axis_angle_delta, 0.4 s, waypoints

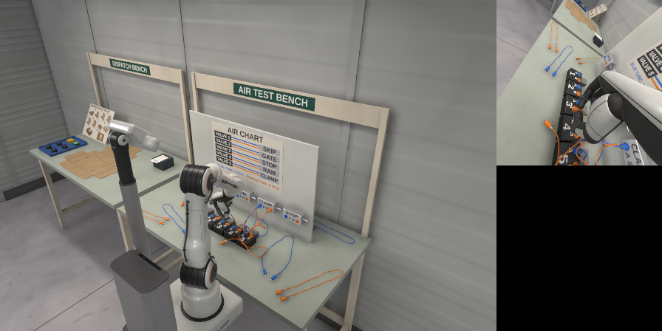R 480 286 1004, 7 -4 -100, 33 95 -1, 0, tips 25 51 155, 26 79 157, 9 64 89, -14 62 79, -31 60 72. Base. Camera -537 -763 2063, 67 57 -46, 64 -77 -2

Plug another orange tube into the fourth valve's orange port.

position: 1.9 -1.1 0.1; rotation: -0.24 -0.91 -0.32 17.5; thumb: 0.4 2.2 -1.2; index: 0.4 -1.9 -1.1; middle: 0.0 0.0 0.0; ring: 0.0 0.0 0.0; little: 0.1 0.0 0.0
base: 0.0 0.0 0.0
